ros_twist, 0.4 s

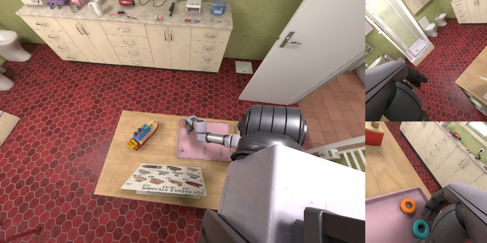R 273 -454 25, 0 0 -100, 72 -69 0, 42, tips 15 18 124, 23 75 125, 5 76 125, -11 40 66, -27 38 60. L 242 294 698, 0 0 -100, -100 0 0, 96, tips 15 12 123, 26 -105 124, 5 -106 125, -16 -106 122, -40 -102 103. Base. Head -69 65. Camera 181 -56 980, 15 -39 -91, -94 -35 0

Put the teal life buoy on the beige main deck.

right_twist: {linear: {x: 0.000, y: 0.000, z: -0.011}, angular: {x: 0.00, y: 0.00, z: 0.00}}
right_gripper: {position: 0.038}
right_thumb: {thumb_x: 0.000, thumb_y: 0.007, thumb_z: 0.000}
right_index: {index_x: -0.001, index_y: -0.010, index_z: 0.000}
right_middle: {middle_x: 0.000, middle_y: -0.007, middle_z: 0.000}
right_ring: {ring_x: 0.000, ring_y: 0.000, ring_z: 0.000}
right_little: {little_x: 0.000, little_y: 0.000, little_z: 0.000}
left_twist: {linear: {x: 0.000, y: 0.000, z: 0.000}, angular: {x: 0.00, y: 0.00, z: 0.00}}
left_gripper: {position: 0.096}
left_thumb: {thumb_x: 0.000, thumb_y: 0.000, thumb_z: 0.000}
left_index: {index_x: 0.000, index_y: 0.000, index_z: 0.000}
left_middle: {middle_x: 0.000, middle_y: 0.000, middle_z: 0.000}
left_ring: {ring_x: 0.000, ring_y: 0.000, ring_z: 0.000}
left_little: {little_x: 0.000, little_y: 0.000, little_z: 0.000}
cmd_vel: {linear: {x: 0.000, y: 0.000}, angular: {z: 0.000}}
head: {pan: 0.00, tilt: 0.00}
